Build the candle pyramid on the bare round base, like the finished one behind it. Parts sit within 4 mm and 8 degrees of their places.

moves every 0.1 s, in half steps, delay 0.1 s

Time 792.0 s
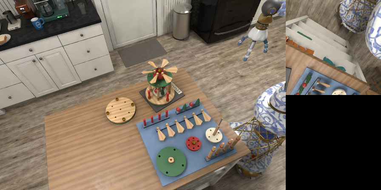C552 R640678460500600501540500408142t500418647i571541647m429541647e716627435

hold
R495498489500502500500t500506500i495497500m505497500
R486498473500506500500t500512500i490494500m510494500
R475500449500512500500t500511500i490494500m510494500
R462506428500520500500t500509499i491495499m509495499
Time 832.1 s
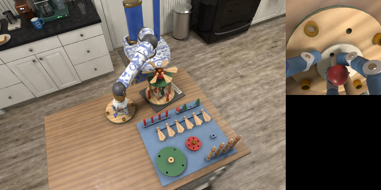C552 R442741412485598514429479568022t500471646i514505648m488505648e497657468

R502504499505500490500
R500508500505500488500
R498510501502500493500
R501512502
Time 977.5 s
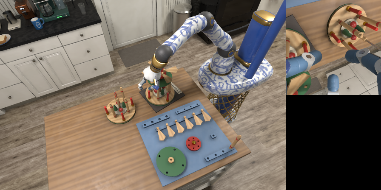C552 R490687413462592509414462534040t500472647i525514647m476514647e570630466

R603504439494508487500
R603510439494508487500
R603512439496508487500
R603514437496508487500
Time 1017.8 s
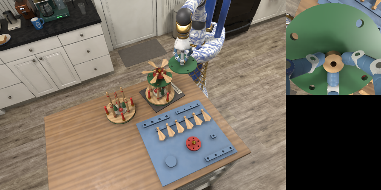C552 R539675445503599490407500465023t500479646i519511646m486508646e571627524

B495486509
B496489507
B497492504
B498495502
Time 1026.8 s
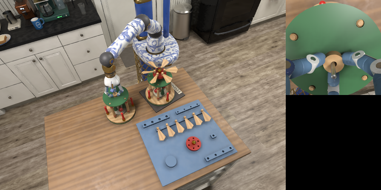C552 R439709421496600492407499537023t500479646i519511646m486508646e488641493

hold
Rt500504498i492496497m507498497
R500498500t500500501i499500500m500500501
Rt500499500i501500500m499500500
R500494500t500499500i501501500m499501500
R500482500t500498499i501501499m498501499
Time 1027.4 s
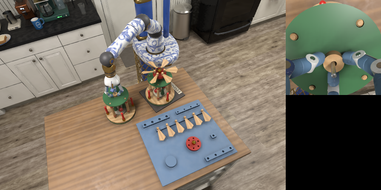C552 R439709421496600492407499537027t500478647i520512647m485509647e488641493

R500462500t500497499i502501499m498502499
R500442500t500492500i507504500m490506500
R500428500t500494501i506503501m490506501
R501438502
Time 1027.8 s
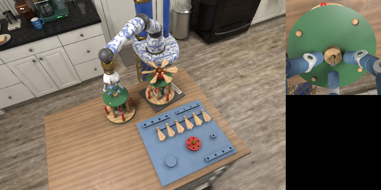C552 R439702421496600492407499537033t500474646i522513646m482511646e487640494

R501456502t500498500m496502500
R500478500t500499500m498501500
hold
hold
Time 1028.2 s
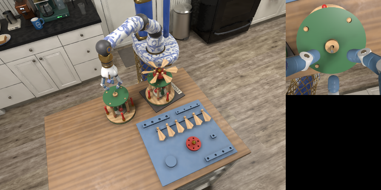C552 R439692421496600492407499537045t500469646i526515647m474515646e485641494

hold
hold
B499503496
B498509490
B496516482
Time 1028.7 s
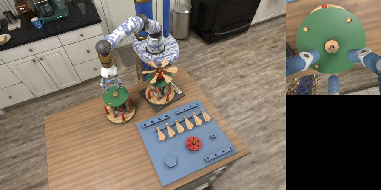C552 R438692422496600492407499537046t500469646i526515647m474515646e485641494

B495522474
B494527467
B493532461
B492537455
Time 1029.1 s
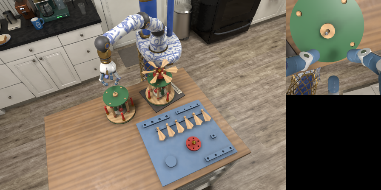C552 R435692432495600493410499544046t500469646i526515647m474515646e487641500

B491542450
B491545446
B490548442
B490551439
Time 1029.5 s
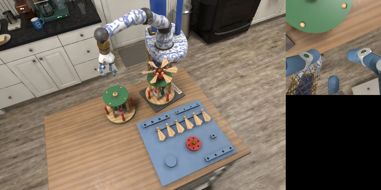C552 R431692452494600493417499556046t500469646i526515647m474515646e493641512

B490552438
R502498499 B490552437
B490552438
B490552439
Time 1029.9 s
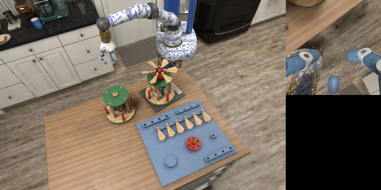C552 R430692478493600494429499571046t500469646i526515647m474515646e502641526

B490549441
B490547444
B491543448
B492539452
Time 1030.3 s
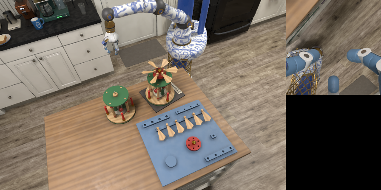C552 R434692503492600496443499582046t500469646i526515647m474515646e513641538

B493534458
B493530465
B494524472
B496518478
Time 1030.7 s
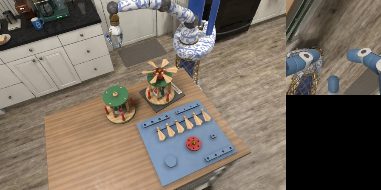C552 R440692520492600497454499589046t500469646i526515647m474515646e522641545

B497512485
hold
B501504496
B504510489
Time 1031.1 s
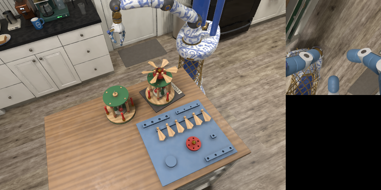C552 R442692526491600497458499591046t500469646i526515647m474515646e526641547

B507520479
B510528470
B513536462
B516543454
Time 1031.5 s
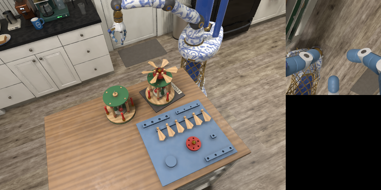C552 R445692529491600498463499593046t500469646i526515647m474515646e529641545

B519550447
B521555441
B523559435
B525562432
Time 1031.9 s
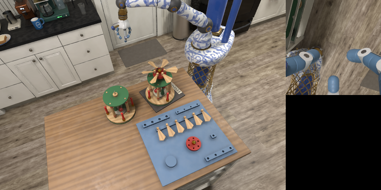C552 R452692537491600499478499598046t500469646i526515647m474515646e539641539

B526564430
B526565429
B526565430
B525563431
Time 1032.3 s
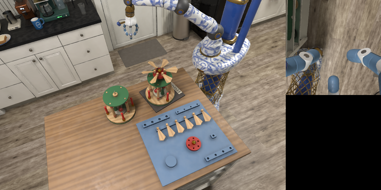C552 R464692545491600501499499600046t500469646i526515647m474515646e549641530

B524561434
B522557438
B520552444
B518546450
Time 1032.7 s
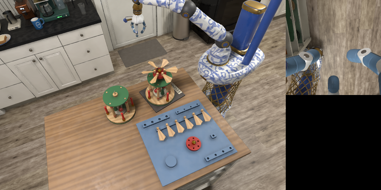C552 R477692550491600503518499598046t500469646i526515647m474515646e558641518

B515540457
B511532465
B508524474
B505516484
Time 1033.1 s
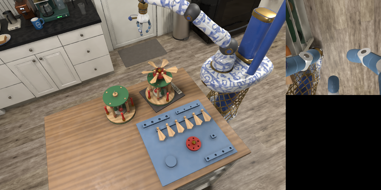C552 R486692552492600504531499595046t500469646i526515647m474515646e562641510

B503507493
hold
hold
hold
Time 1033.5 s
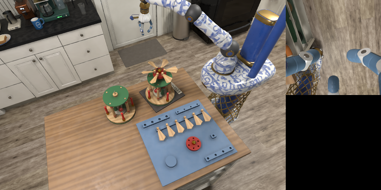C552 R488692552492600504534499594046t500469646i526515647m474515646e562641508

hold
R503480495500496500500
R506458486500490500500
R514442456502482499500
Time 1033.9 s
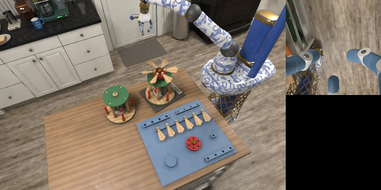C552 R488690552492600504533499594046t500469646i526515647m474515646e562641508

R523440427501476498500
R532450403501472498500
R537464391501468498500
R540476386503466497500
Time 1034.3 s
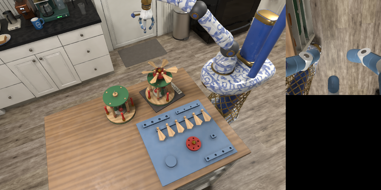C552 R493679538492600504517498598046t500469646i526515647m474515646e569632500

R538484385503464497500
R539492389501462496500
R537496391501462496500
R536500394501462496500
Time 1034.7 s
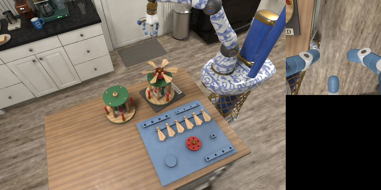C552 R501675514493600504490495599046t500469646i526515647m474515646e583621489

R535502396501462496500
R534502401501464498500
R532504403501464498500
R533506405501462496500
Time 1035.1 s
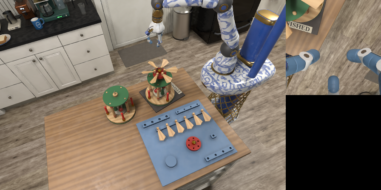C552 R509675489494600504460494591046t500469646i526515647m474515646e595615482

R532508408501462496500
R530508408499462498500
R530508408499462498500
R532508408501464498500
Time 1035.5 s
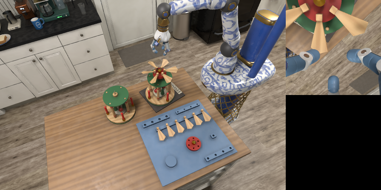C552 R514677471494600503438494578046t500469646i526515647m474515646e598614480

R530508410501464498500
R530510410499462496500
R531512412499462496500
R531514412501462498500
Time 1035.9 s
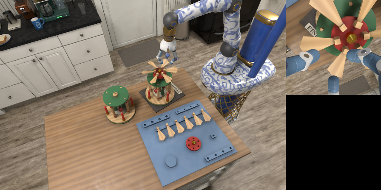C552 R521679449496600503417495555046t500469646i526515647m474515646e600614476

R531514412501462498500
R530516410499462498500
R528518411499462498500
R530518410499462498500
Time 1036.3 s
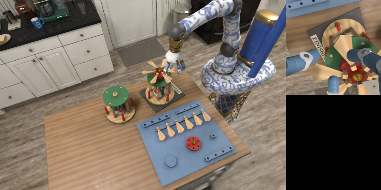C552 R528683429496600503405496529046t500469646i526515647m474515646e598616470

R530520410499464498500
R530524410499464498500
R530526408499462498500
R530530408499462498500
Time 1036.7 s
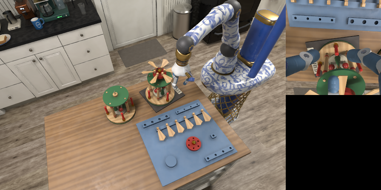C552 R533687412497600503400497506046t500469646i526515647m474515646e596619464

R532534408498462499500
R532538408498462499500
R532544408499462498500
R531552406499462498500
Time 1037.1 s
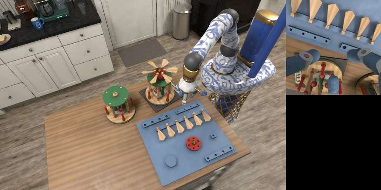C552 R539694392498600502403498477046t500469646i526515647m474515646e592624454

R531560406499464498500
R530570410498464499500
R529580414498464499500
R525592426498466499500
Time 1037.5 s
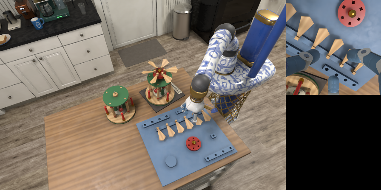C552 R546707372499600502413500451046t500469646i526515647m474515646e588635440

R520600438498468499500
R514600454498474501500
R508594471498480501500
R504578486498486501500
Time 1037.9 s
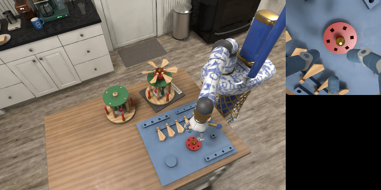C552 R550728358500600502426501432046t500469646i526515647m474515646e585649429

R501558496
R500530500
hold
hold
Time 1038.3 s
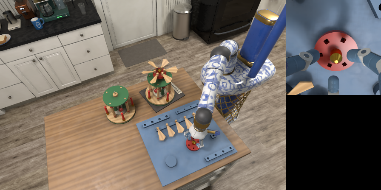C552 R551741356500600501431501428046t500469646i526515647m474515646e584654426

R500498500
R499502498t500503500i497498500m502499500
R495512497t500505500i495497500m504497500
R491524496498500499500
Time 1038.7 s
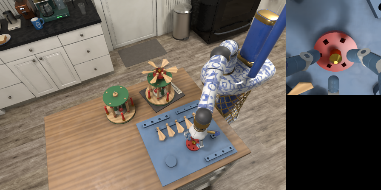C552 R551741356500600501431500428043t500471646i525515647m475515646e584654426

R491530496t500505500i495497500m504497500
R498528499t500505500i495497500m504498500
R500518500t500505500i495497500m504498500
Rt500505500i495497499m504498500
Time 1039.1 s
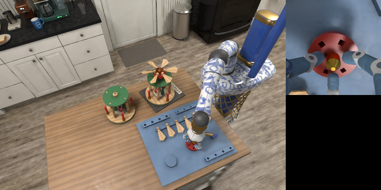C552 R550747355500600500431500428031t500477646i519511647m479512647e582657425

Rt500505500i495497499m504498500
Rt500505500i495497500m504498500
Rt500505500m504498500
Rt500499500i501500500m504497500
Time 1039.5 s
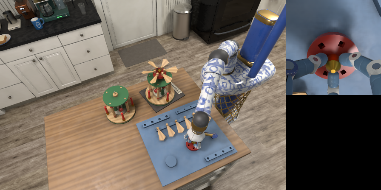C552 R550747355500600500431500428021t500482647i515509647m484510647e582657425

Rt500501500i498499499m501499500
Rt500505497i492495496m505497497
Rt500510496i488493494m509495495
hold
hold
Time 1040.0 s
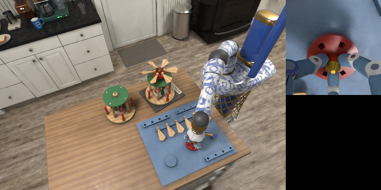C552 R550747355500600500431500428017t500484646i513508647m485508646e582657425

R500482500i490493495
R500462500
R500442500
R501432502
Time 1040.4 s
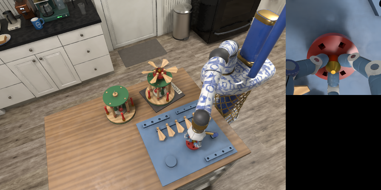C552 R550740355500600500431500428017t500484646i513508647m485509646e583655426

R501440502t500509496i489492494m510494495
R500456500t500510496i488491493m512493494
R500478500500498500500t500511495i486490492m513493493
R500492500
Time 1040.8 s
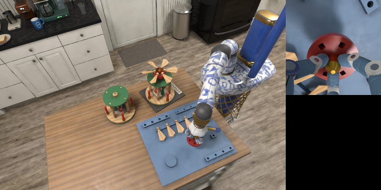C552 R550731355500600500431500428017t500484647i513508647m486508646e584652427

hold
hold
hold
B499497503
B497491509
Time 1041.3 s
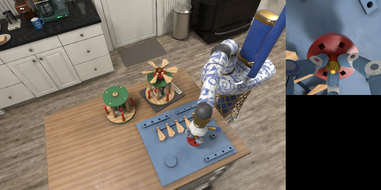C552 R550731355500600500431500427017t500484647i513508647m486508646e584652427

B495484516
B494478523
B492472529
B490467535
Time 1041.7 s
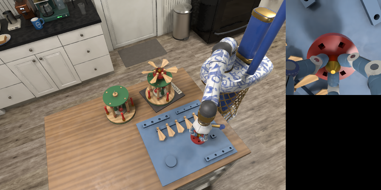C552 R556731358500600500435500424017t500484647i513508647m486508646e586652431

B489462540
B488457546
B487453550
B486449553
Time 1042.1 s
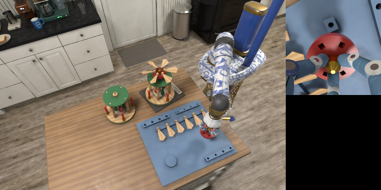C552 R572731367500600500445500416017t500484647i513508647m486508646e592652442

B486446555
B486444557
B485444559
R500500500 B485443560
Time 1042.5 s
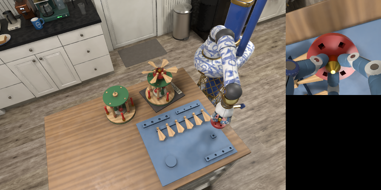C552 R590731381500600500460500408017t500484647i513508647m486508646e597652459

B485443559
Ri487490492 B485444558
B486446557
B487449554
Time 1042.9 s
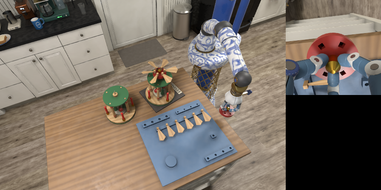C552 R606731399500600500477500403017t500484647i513508647m486508646e600652477

B487452550
B487456546
B489461541
B490466536
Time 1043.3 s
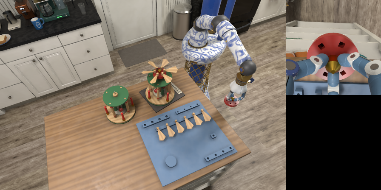C552 R618731418500600500493500400017t500484647i514508647m486508646e599652495

B492471531
B493477525
B495483518
B497489511
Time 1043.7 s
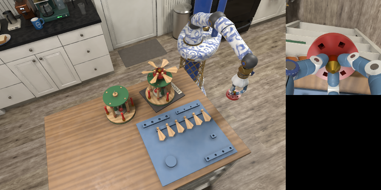C552 R623731427500600500500500400017t500484647i514508647m486508646e598652502

hold
B501495504
B503489510
B506480519
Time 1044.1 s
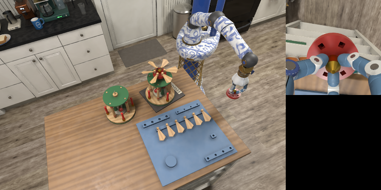C552 R624731428500600500502500400017t500484647i514508647m486508646e597652504

B510472527
Rt500512494m512492493 B513465534
B516458541
B518452547
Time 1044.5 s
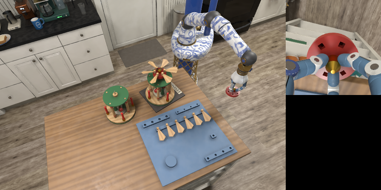C552 R624731434500600500512500401017t500484646i513508647m486508646e590652506

B520447552
B522442556
B524439560
B525436563
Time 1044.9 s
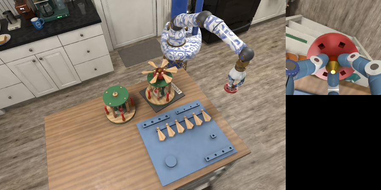C552 R623731441500600500526500404017t500484646i513508647m486508646e581652507

B526434564
B526433565
B526434565
B526436563
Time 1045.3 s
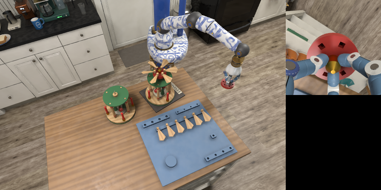C552 R620731449500600500544500410017t500484646i513508647m486508646e567652507

B524438560
B522441557
B521446554
B519451549
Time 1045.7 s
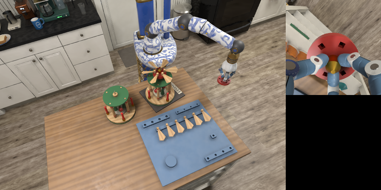C552 R617731457500600500560500420017t500484646i513508647m486508646e553652504

B516457542
B513463535
B511470528
B508478521
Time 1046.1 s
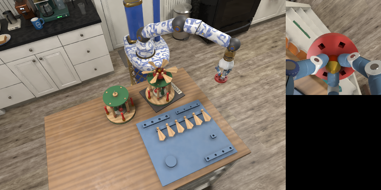C552 R614731462500600500569500428017t500484646i513508647m486508646e544652500

B505487513
B501495506
Ri488490492
hold
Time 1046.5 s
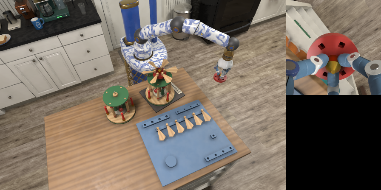C552 R613731463500600500571500430017t500484646i513508647m486508646e541652499

hold
hold
R498476501500502500500
R496452499500506500500
